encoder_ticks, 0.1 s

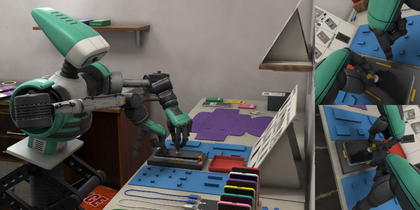R joints 136 61 -113 129 93 -52 25, 450 -97 67, -10 0 -99, 70 71 -7, 71, tips 15 -12 123, 15 104 124, 6 43 74, -10 40 66, -21 39 60. L joints 99 39 -77 115 64 -70 35, 521 0 66, 5 3 -100, -74 67 -2, 4, tips 15 -36 125, 25 -55 126, 6 -56 125, -10 -43 56, -22 -42 51. Torso joints 129. Base. Camera 907 -1483 614, -29 92 -25, 96 29 -2
3591,2746,760,3521,3103,1461,2330,71,15,-12,123,15,104,124,6,43,74,-10,40,66,-21,39,60,3175,2488,1174,3362,2780,1250,2442,4,15,-36,125,25,-55,126,6,-56,125,-10,-43,56,-22,-42,51,129,0,0,2048

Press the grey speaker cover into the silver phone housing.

3570,2698,762,3501,3076,1481,2367,71,15,-12,123,15,105,124,6,44,75,-10,40,65,-20,39,60,3166,2496,1175,3368,2774,1261,2445,0,17,-47,122,21,-46,122,6,-50,123,-10,-43,57,-21,-42,51,129,0,0,2048
